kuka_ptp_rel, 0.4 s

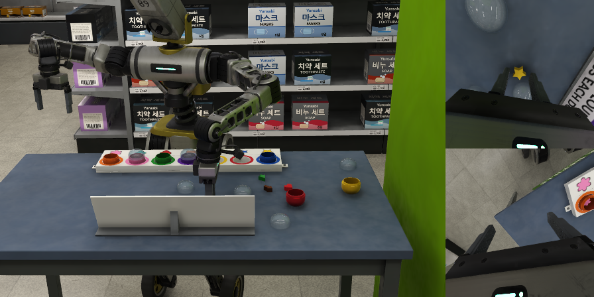R joints 143 77 -126 122 -72 98 -135, 331 -329 173, 0 0 -100, 4 100 0, 110. L joints 91 43 -101 67 95 -81 -53, 550 313 23, -1 0 -100, 97 22 -1, 41. Torso joints 371. Base. Camera 1926 822 779, -88 -30 -38, -31 95 -2

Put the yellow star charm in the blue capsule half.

R: PTP_REL {A1 -0.02, A2 -0.06, A3 0.00, A4 -0.02, A5 0.01, A6 -0.03, A7 0.01}
L: PTP_REL {A1 -0.31, A2 -0.15, A3 0.01, A4 -0.24, A5 -0.08, A6 0.25, A7 -0.07}
